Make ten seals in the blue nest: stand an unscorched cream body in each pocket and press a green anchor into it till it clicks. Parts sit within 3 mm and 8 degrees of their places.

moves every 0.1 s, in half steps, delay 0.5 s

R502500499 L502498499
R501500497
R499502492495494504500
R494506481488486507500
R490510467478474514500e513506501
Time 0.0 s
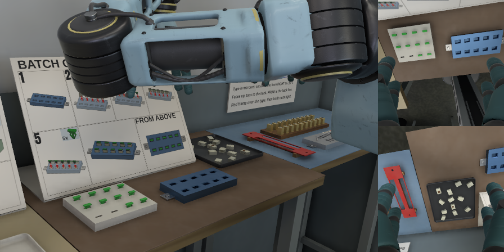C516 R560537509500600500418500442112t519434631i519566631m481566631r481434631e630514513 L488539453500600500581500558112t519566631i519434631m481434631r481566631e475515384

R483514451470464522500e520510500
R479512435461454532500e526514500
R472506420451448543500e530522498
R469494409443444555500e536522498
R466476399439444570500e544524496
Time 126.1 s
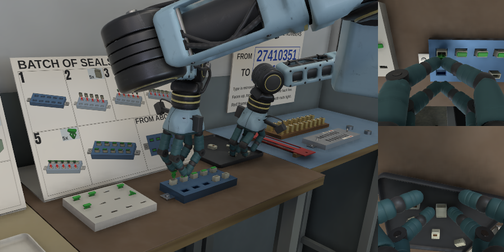C516 R545593521482598511447500415037t519474611i519527611m481517631r481483631e627517525 L503581457500600500572500569000t519507630i519493631m481494630r481505630e489514383

Rm500491497r500509497
Rm500491497r500509497
Rm500491496r500509496
Rm500491496r500509496
Rm500491496r500509496
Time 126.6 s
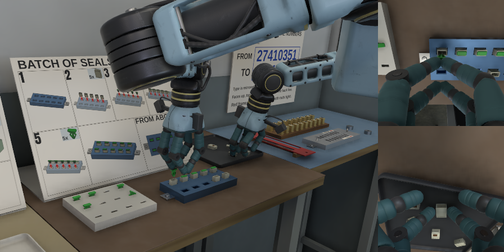C516 R545593521482598511447500415037t519474611i519527611m481515631r481485631e627517525 L503580457500600500573500569000t519507630i519493631m481494630r481505630e488513383

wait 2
L502502499
L501504502
L501508502
L500510500
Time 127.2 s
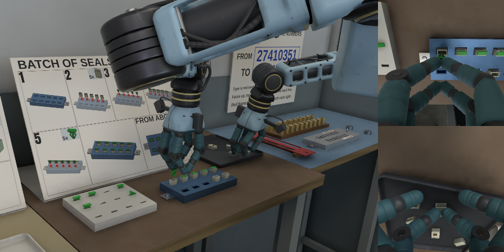C516 R545592521482598512447500415037t519474611i519527611m481508629r481492629e627517525 L503580457500600500573500569000t519507630i519493631m481494630r481505630e488513383

L501510497
L500510496
L501510497
L501510497
hold
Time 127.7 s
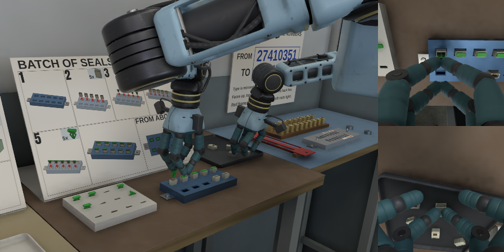C516 R545592521482598512447500415037t519474611i519527611m481508629r481492629e627517525 L503581458500600500573500569000t519507630i519493631m481494630r481505630e489514384

hold
hold
L499508498503500501500
L498516496
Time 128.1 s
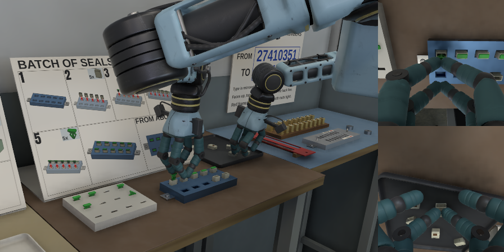C516 R545592521482598512447500415037t519474611i519527611m481508629r481492629e627517525 L503583458500600500573500569000t519507630i519493631m481494630r481505630e489514384

L498520496
L500520496
hold
hold
hold
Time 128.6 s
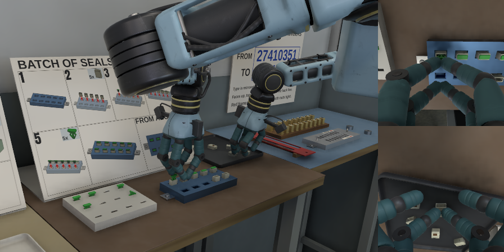C516 R545592521482598512447500415037t519474611i519527611m481508629r481492629e627517525 L503584458500600500573500569000t519507630i519493631m481494630r481505630e489515384

hold
R496480491502496499500m500495498r500505498 L499502498t500487494i500521488m500518490r500482490
R494460481504488498500 L499494498t500493497i500512494m500510495r500491495
R491448469514460498500 L499488498t500501500i500501499m500499500r500502500
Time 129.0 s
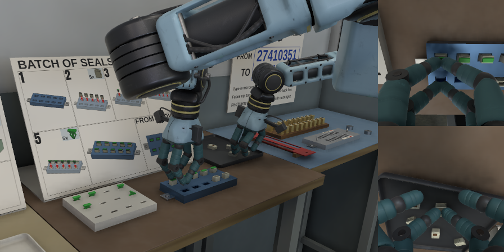C516 R545592521482598512447500415037t519474611i519527611m481508629r481492629e627517525 L503586458499600501573500569000t519507630i519493631m481494630r481505630e490516383

R491450458525432498500 L500480496t500503501i500497500m500495501r500505501
R488458451536412498500 L498478494t500503501i500496500
R483464446540404498500 L492478491
R481472445543404494500 L479480487
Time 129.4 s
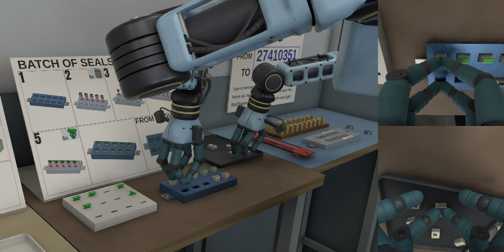C516 R544591520482598512448501415037t519474611i519527611m481508629r481492629e627516525 L503586458499600501573500569000t519508630i519493631m481494630r481505630e490516383

R476476443544406492500 L466482482r500501500
R473478442548408490500 L454484474
R469480439549410488500 L448488470
R469482437553412486500 L445490467497500499500
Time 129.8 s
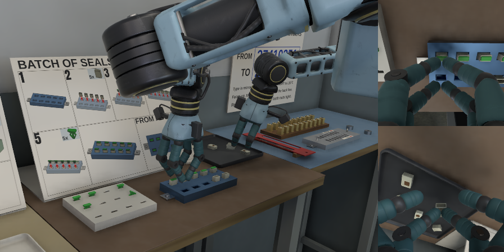C516 R543584515478596517477512403037t519474611i519527611m481508629r481492629e626514526 L502584458500600501573500569002t519510631i519491631m481491631r481509631e489515383

R467484434556414483500 L443492468
R466486432557416480500 L441492469
R466486430559418479500 L441494469
R465488428560420477500 L440496467
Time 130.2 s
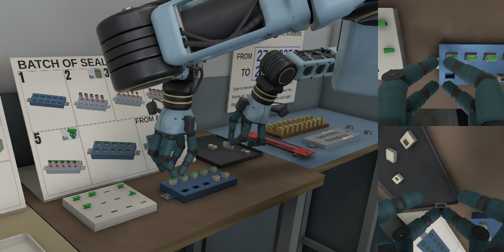C516 R538579505468591529538540416037t519474611i519527611m481508629r481492629e621519525 L496581455500600501573500569005t519511631i519489631m481489631r481510631e487512378

R466492425563424475500 L442498466
R465496424564426472500 L443498468
R465498424566430472500 L443500468
R467502423567434469500 L443502468
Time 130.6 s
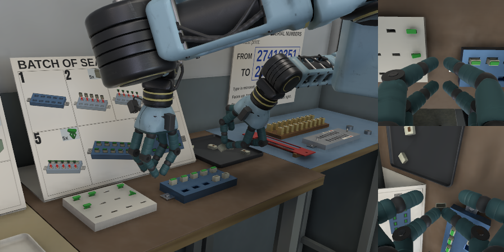C516 R533576496461584537572553455037t519474611i519527611m481508629r481492629e613525523 L488580450500600500573500569005t519511631i519489631m481489631r481510631e485511375

R469508422567438469500 L443504468
R472518425566444472500 L448506470500500500500
R477526431561454476500 L454508474
R487528449546470487500 L468510481
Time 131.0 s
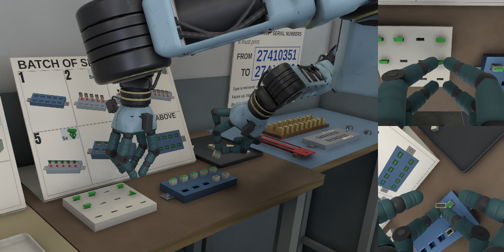C516 R526575484453575547587547512037t519474611i519527611m481508629r481492629e599531518 L477579445500600500573500569005t519511631i519489631m481489631r481510631e484509370

R495528467527486497500 L479512487
R500518485512494503500
R502510495
hold
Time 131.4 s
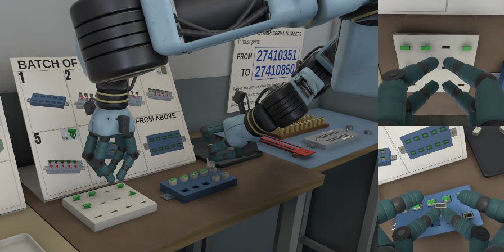C516 R520577470446561557578513561037t519474611i519527611m481508629r481492629e579534506 L466580439501600500573500569005t519511631i519489631m481489631r481510631e483508366

L502500499
hold
hold
hold
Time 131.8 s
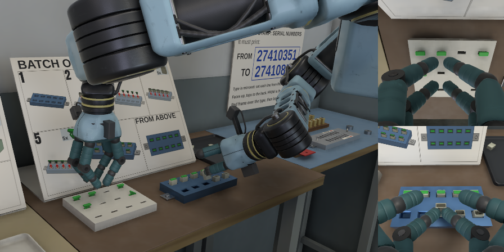C516 R518580464442553562573499569037t519474611i519527611m481508629r481492629e575536501 L462582437501600500573500569005t519511631i519489631m481489631r481510631e484508366

L503498501
R503500501 L503498503
hold
hold
L504498500
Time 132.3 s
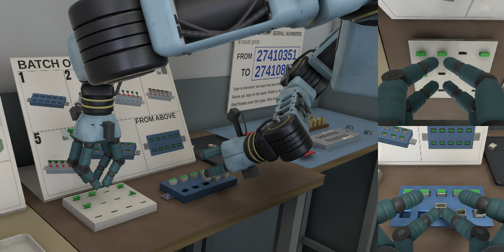C516 R518581464441552562572500569037t519474611i519527611m481508629r481492629e575536501 L462582437501600500573500569005t519511631i519489631m481489631r481510631e484508366

R503498501
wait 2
R503504501497502499500 L502510499
R503508503496502495500 L502522499
R502510504 L504528498
R500510504497502499500 L502524499
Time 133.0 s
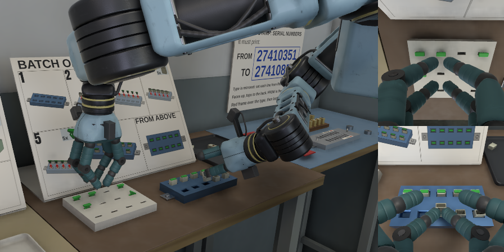C516 R518581464441552562572500569037t519474611i519527611m481508629r481492629e575536501 L463582437500600500573500569005t519511631i519489631m481489631r481510631e484508366

R502510504502500504500 L502518499
R503508501508500509500 L502512499
R507508495519500518500
R509510492528500525500
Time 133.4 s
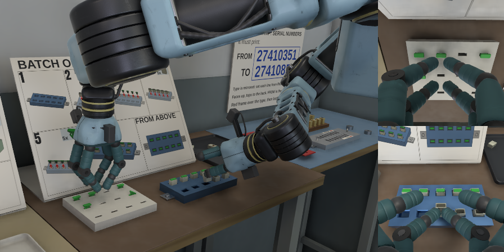C516 R518582465443554561573499569037t519474611i519527611m481508629r481492629e576536501 L463585437501600499573500569005t519511631i519489631m481489631r481510631e484509367

R513510490532500530500 L502500499
R513512490530500530500e515532454
R511510491524500525500e523532462
R510510493518500516500e524526470
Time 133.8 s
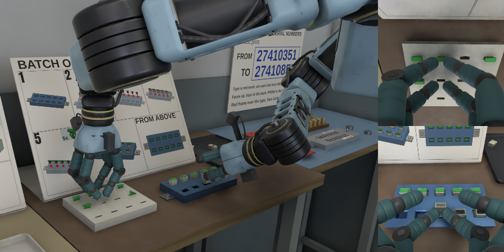C516 R518583465441551563573500568037t519474611i519527611m481507629r481491629e576536501 L463588437501600500573500569005t519511631i519489631m481489631r481510631e484510367

Rr500505498
Rm500495498
hold
hold
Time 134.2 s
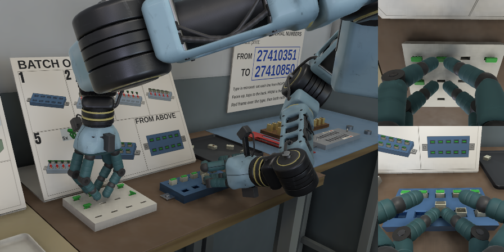C516 R520585464434527570573500568037t519474611i519527611m481507629r481491629e577541492 L463588437501600500573500569005t519511631i519489631m481489631r481510631e484511367

Rm500502500r500498500
hold
hold
Rm500502500r500498500
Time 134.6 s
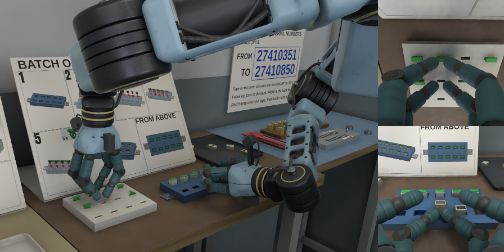C516 R520585463433521571573500568037t519474611i519527611m481507629r481491629e578543490 L463588437501600500573500569005t519511631i519489631m481489631r481510631e484511367

Rm500504501r500497501
Rm500504501r500496501
Rm500505501r500495501
Rm500505501r500496501
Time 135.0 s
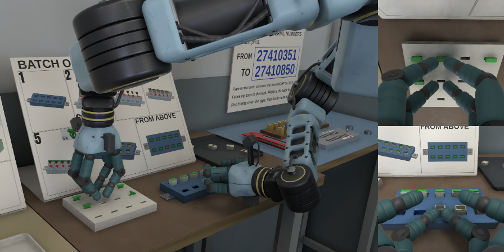C516 R520585463433521571573500568037t519474611i519527611m481509629r481489629e578543490 L463588437501600500573500569005t519511631i519489631m481489631r481510631e484511367

Rm500504501
hold
hold
R502488506m500501501 Lt500495500i500504500m500505500r500495500
R506476513495500498500e513496525
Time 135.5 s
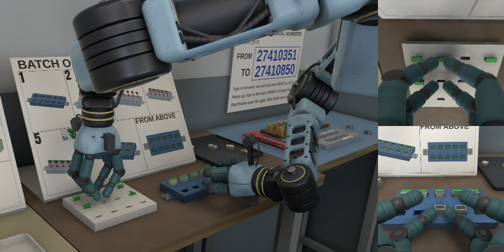C516 R520585463433521571573500568037t519474611i519527611m481512629r481486630e578543490 L463588437501600500573500569005t519511631i519489631m481489631r481510631e484511367

R511468530480502500500 Lt500494500i500505500m500505500
R516466548464504502500 Lt500500499i500505500m500504500r500497500
R522468567447510510500 Lt500496498i500503498m500504498r500496498
R525472578438514513500 Lt500493497i500508496m500509496r500491496
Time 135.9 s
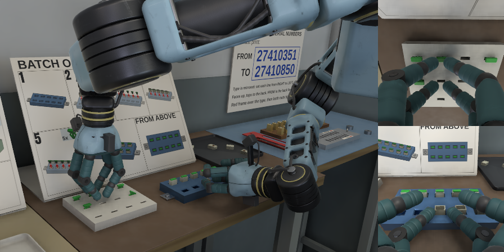C516 R520585463433521571573500568037t519474611i519527611m481516630r481484631e578543490 L463588437501600500573500569005t519511631i519489631m481489631r481510631e484511367

R527476584434520518500 Lt500490496i500512494m500513493r500487493
R528482586432526518500 Li500512494
R531488587432530518500 L502494499m500512494
R531492587434534518500 L502488499
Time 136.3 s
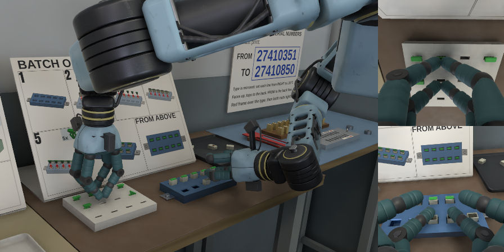C516 R522580470435534568574512566037t519474611i519527611m481517631r481484631e584540501 L463588437500600500573500569000t518508631i519493631m481494632r481507632e484511367

R531494587433536516500 L502480499
R532496584434540513500 L502476499
R532498584436542512500 L502478499
R531502582437546510500 L504478500
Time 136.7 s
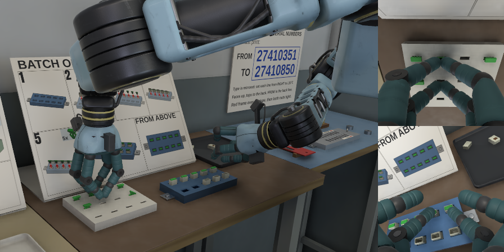C516 R526578483438551560579539548037t519474611i519527611m481517631r481484631e594534513 L463588437500600500573500569000t518507631i519492631m481495631r481506631e484511367

R531504582438548507500 L521474508
R530504581440552506500 L544468520
R531506578441554504500 L580468540
R531506576442556501500 L611472555
